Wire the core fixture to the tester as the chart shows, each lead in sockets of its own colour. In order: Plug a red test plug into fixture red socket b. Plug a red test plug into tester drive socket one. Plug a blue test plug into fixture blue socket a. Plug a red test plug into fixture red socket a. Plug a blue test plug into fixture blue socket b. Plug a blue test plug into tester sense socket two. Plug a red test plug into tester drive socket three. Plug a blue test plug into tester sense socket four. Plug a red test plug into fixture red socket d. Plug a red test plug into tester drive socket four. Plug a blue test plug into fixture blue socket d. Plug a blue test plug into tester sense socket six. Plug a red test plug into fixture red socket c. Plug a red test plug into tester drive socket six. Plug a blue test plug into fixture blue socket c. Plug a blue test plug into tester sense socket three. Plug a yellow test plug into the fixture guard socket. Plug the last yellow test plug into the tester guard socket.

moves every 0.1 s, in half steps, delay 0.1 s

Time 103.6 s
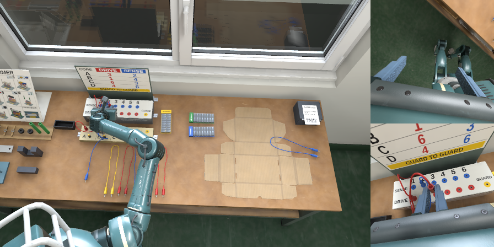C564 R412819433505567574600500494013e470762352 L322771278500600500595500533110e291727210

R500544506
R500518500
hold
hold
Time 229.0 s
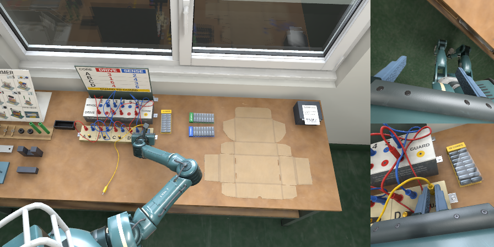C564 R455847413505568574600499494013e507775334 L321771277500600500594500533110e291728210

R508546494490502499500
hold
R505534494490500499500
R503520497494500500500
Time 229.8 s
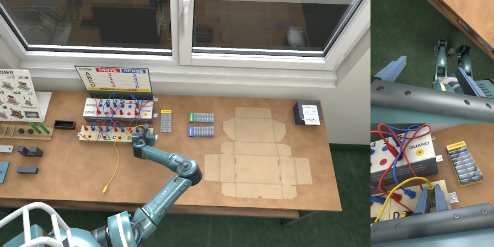C564 R455848413505567574600500494013e507775334 L321771277500600500594500533110e291728210

R500500500500500500500
hold
hold
R500500500500500500510
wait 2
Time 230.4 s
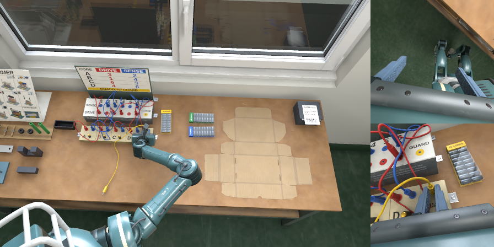C564 R455848413505567574600499494014e506775334 L321771277500600500594500533110e291728210

hold
R498490487
R498470465
R497452445490502502500
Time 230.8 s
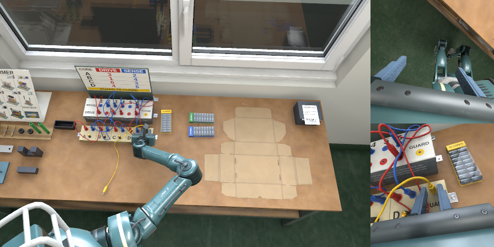C564 R455847412505567574600499494023e507775333 L321771278500600500594500533110e291728210

R495446432473502505500
R481454424456504505500
R460470420446504507500e489466509
R437482421441504507500
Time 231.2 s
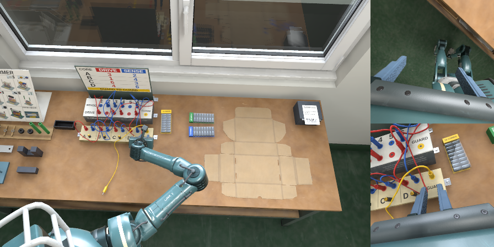C564 R452836396504582558600501492023e511769329 L321771277500600500594500533110e291728210

R426490424438504507500
R422496426438504507500
R422498426439504509500
R420496427439504509500
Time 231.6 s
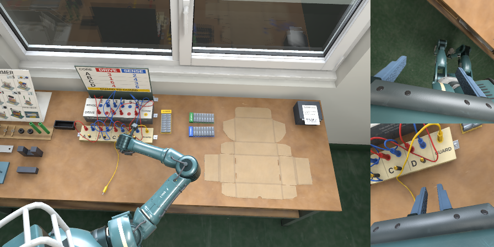C564 R439834382500597523599502488023e504765336 L321771277500600500594500533110e291728210

R422494429439504509500
R420496427439506509500e437504540
R423502424439506509500e437514537
R430512428441504510500e441528533
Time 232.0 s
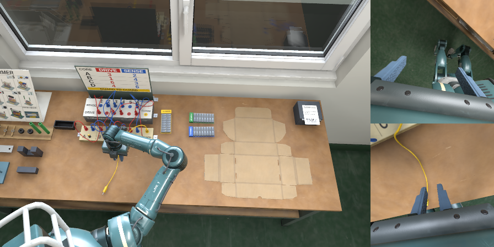C564 R420833365493596475599502483023e488766347 L321771277500600500594500533110e291728210

R443524432444504510500
R457532443452504507500
R475534460462504505500
R488528475475502504500
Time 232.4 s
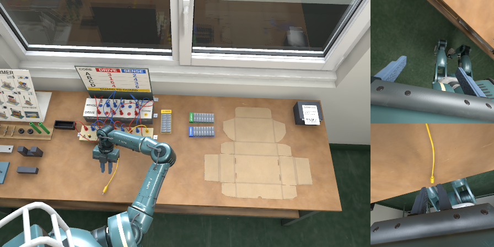C564 R409838352487580441598501480023e479775351 L321771277500600500594500533110e291728210

hold
hold
R500500500
R500502500500500500500
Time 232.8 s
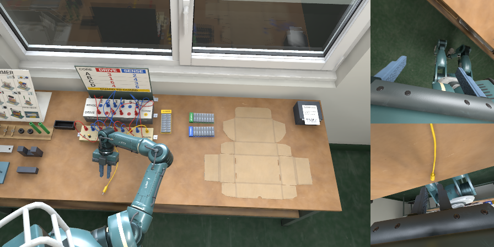C564 R408841350486575435598500479023e478777351 L321771277500600500594500533110e291728210

R498512487499508501500
R496530466499520501500
R496542452500528500500
R494546451500526500500
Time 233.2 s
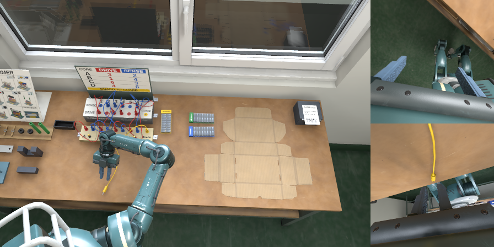C564 R408844347481574436596500473023e481778350 L321771277500600500594500533110e291728210

R493544461500516500500
R494544475e497514500
R495534485500502500500
R498518493
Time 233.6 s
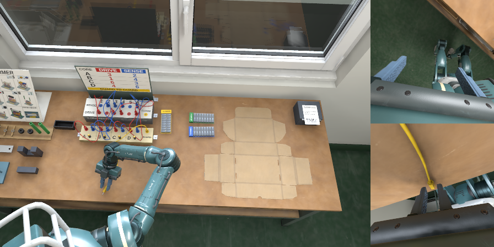C564 R407855338474574438592500461023e485782348 L321771277500600500594500533110e291728210

hold
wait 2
R500504497500500500477
hold
hold
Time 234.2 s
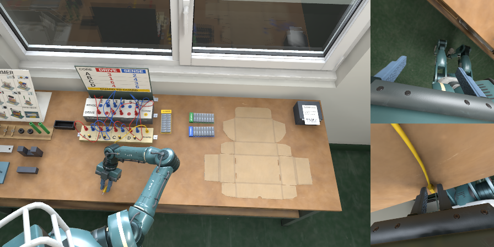C564 R407855338474574438592500460019e485782348 L321771277500600500594500533110e291728210

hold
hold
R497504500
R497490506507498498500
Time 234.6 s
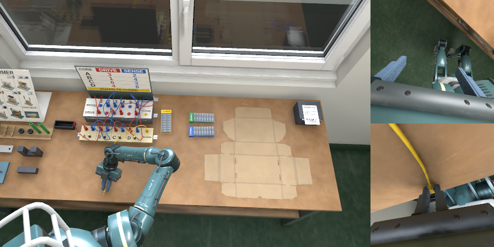C564 R407855337474574438592500460013e485782348 L321771277500600500594500533110e291728210

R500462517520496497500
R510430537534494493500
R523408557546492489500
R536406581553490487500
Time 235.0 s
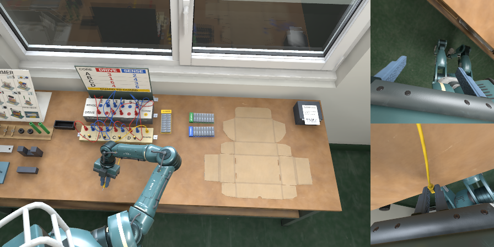C564 R409843345480587455593504465014e488772347 L321771277500600500594500533110e291728210

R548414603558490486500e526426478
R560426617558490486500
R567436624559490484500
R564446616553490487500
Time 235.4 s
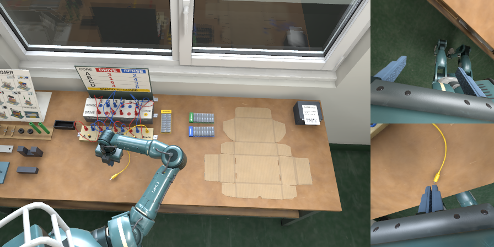C564 R421826368491599495596507474000e494760342 L321771277500600500594500533110e291728210

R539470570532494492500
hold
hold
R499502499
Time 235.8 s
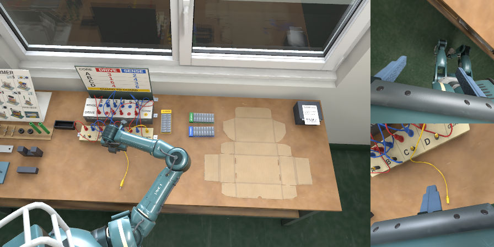C564 R426822377494599509597508478000e496759340 L321771277500600500594500533110e291728210

R503504494494500500510
R508512483483500503508
R513524469469500507516
R516534457458500507500
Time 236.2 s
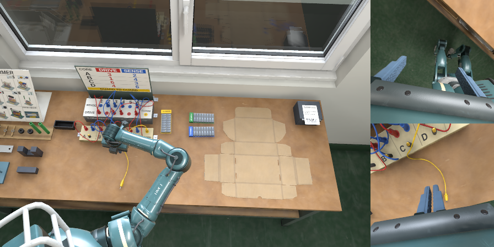C564 R427824374493600501597507477006e496759340 L321771277500600500594500533110e291728210

R516540449449500507512
R513546446444500507500
R510546449442500509500
R504546455446498507500
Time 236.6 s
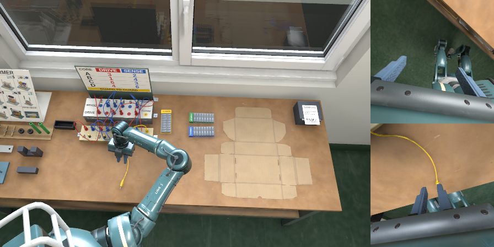C564 R430834363487590459597503475022e496768342 L321771277500600500594500533110e291728210

R500540462454498508500
R496532472463500507500
R497522483475500504500e483518509
Re487506507
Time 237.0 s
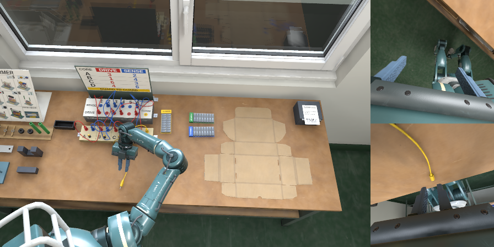C564 R430840357483576437597501475022e493774344 L321771277500600500594500533110e291728210

hold
hold
hold
R495520476500502500500
R489540456500504500500
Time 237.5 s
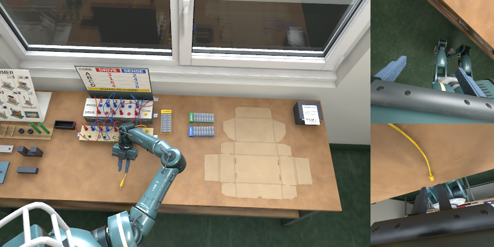C564 R429841356483574435597500475022e491774345 L321771277500600500594500533110e291728210

R489550451500504500500
R490544461500504500500
R492544471
R494540480e494510503
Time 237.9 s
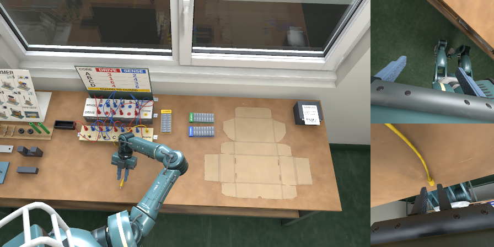C564 R427851346482574436596500472022e493779344 L321771277500600500594500533110e291728210

R497526489
hold
hold
hold
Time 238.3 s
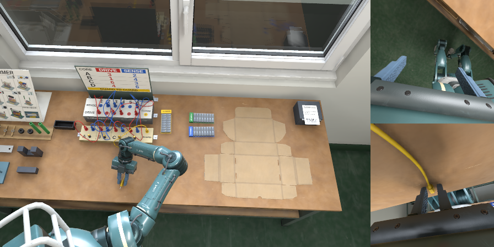C564 R427855345482574436596500472022e493779344 L321771277500600500594500533110e291728210

R499504499500500500478
hold
hold
hold
hold
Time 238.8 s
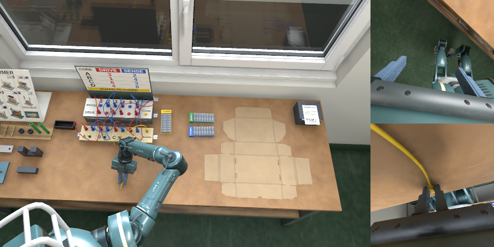C564 R427855345482574435596500473013e492779344 L321771277500600500594500533110e291728210

hold
R502492504508500500500
R502468513520498497500
R505438530534496493500
R510416548546494492500
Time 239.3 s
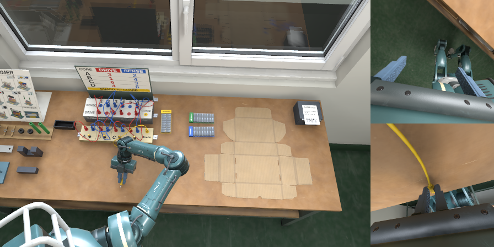C564 R427849348484583446597501474013e495774343 L321771277500600500594500533110e291728210

R517408569553494490500
R525410587556494490500
R532420600558494491500e516452480
R537428609559492490500
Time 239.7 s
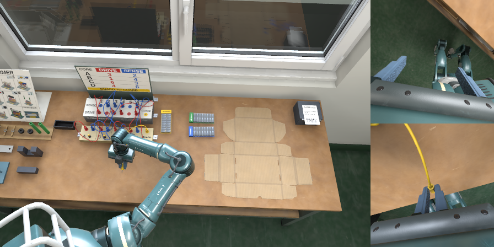C564 R432830365492598483598504479013e501764338 L321771277500600500594500533110e291728210

R539434616561492488500
R540438621561494488500
R542444622559494490500
R543452626561494491500
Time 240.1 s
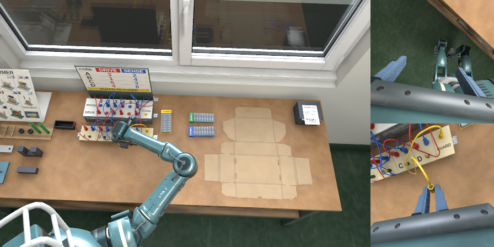C564 R440817390500597525599504486013e503760335 L321771277500600500594500533110e291728210

R543464629561494491500
R543476632562494490500e507506496
R542492625556492490500
R537506612548494490500
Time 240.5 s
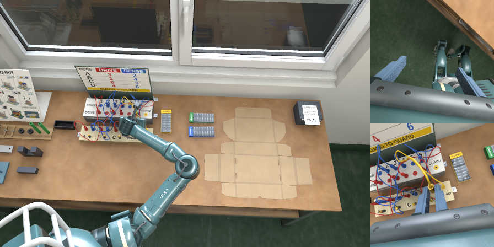C564 R448811414504580560600502491013e505761334 L321771277500600500594500533110e291728210

R529532588532496495500
R517562560516498498500
R508580535
R503580520
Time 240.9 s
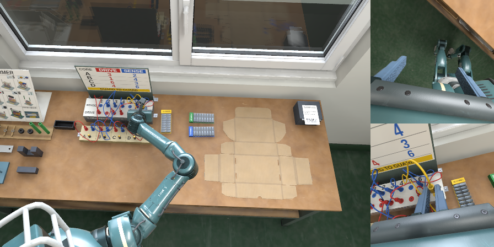C564 R454821431505567574600500494013e502766338 L321771277500600500594500533110e291728210

R500560508
R500530503
hold
hold
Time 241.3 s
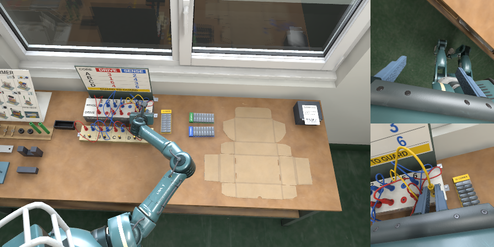C564 R454829432505567574600500494013e500769339 L321771277500600500594500533110e291728210

R496512499
R494522500
R496528502
R499528501
R501532499497500500500
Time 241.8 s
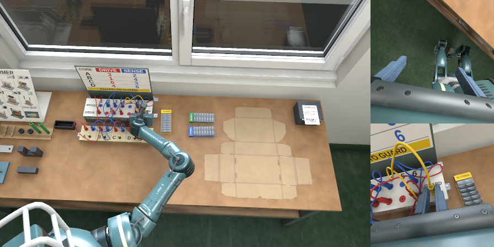C564 R453833432505567574600500494013e499771340 L321771277500600500594500533110e291728210

R503538497494500500500e492504506
R504542496492500500500
R505550494490500499500
R505544494490500499500
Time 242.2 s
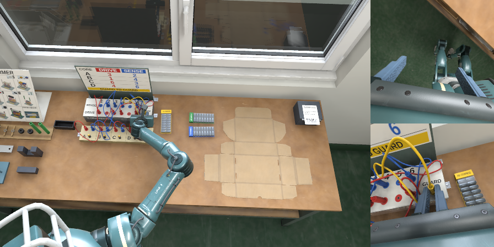C564 R454836432505567574600500494013e498771341 L321771277500600500594500533110e291728210

R505540494
R504528496492500500500
R500512497496500499500
R499506499497500500500
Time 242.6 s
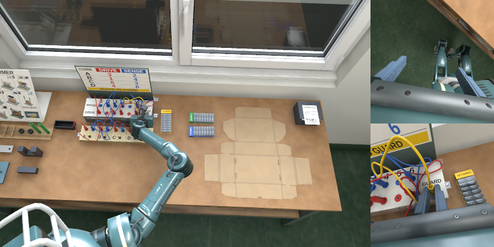C564 R454836432505566575600500494013e498771341 L321771277500600500594500533110e291728210

R499502499499500501500
R499500499
hold
hold
R499500499500498500510
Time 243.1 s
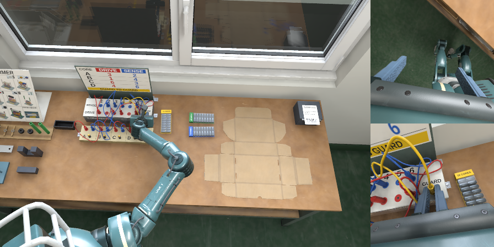C564 R454836432505567574600500494013e498771341 L321771277500600500594500533110e291728210

hold
hold
hold
R500490489
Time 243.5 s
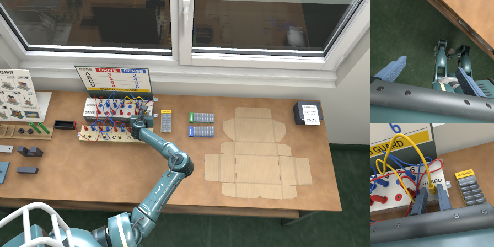C564 R453836432504567575600500495023e499771340 L321771277500600500594500533110e291728210

R499472469
R497450448
R497434428497500500500
R495428412489502500512
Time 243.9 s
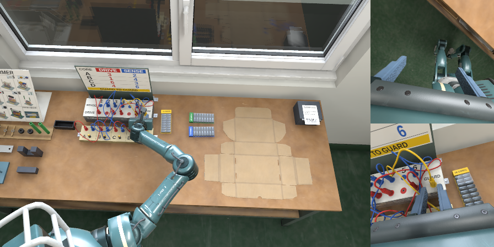C564 R453829424504567574600500495023e503770337 L321771277500600500594500533110e291728210

R496426400477502501500
R493434388469500501519
R492448377468498502500e527482462
R494464376469500501512
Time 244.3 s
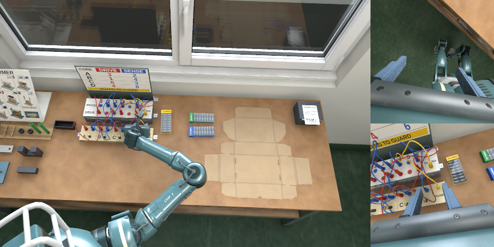C564 R451813399503580560600500495046e513765326 L321771277500600500594500533110e291728210

R494474381469500501500
R496482397473500502506
R498484418479500502500
R497490448486500500500
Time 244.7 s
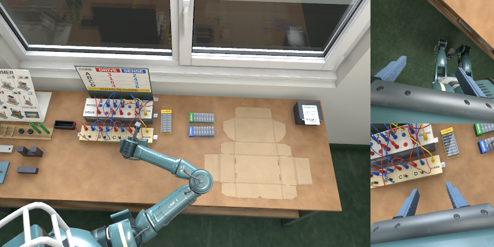C564 R450809379502588547600501495060e516765321 L321771277500600500594500533110e291728210

R498496476
hold
hold
hold
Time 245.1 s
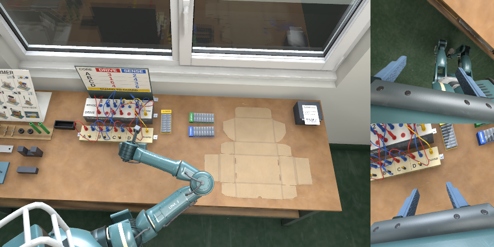C564 R450808374502590543600500495060e517765320 L321771277500600500594500533110e291728210

hold
hold
hold
hold
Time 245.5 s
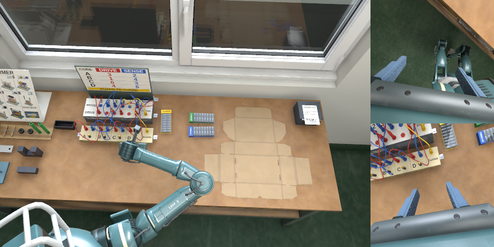C564 R450808374502590543600500495060e517765320 L321771277500600500594500533110e291728210

hold
hold
hold
hold
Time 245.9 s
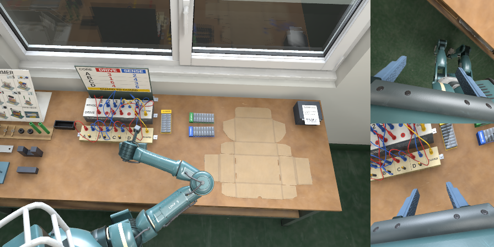C564 R450808374502590543600500495060e517765320 L321771277500600500594500533110e291728210

done
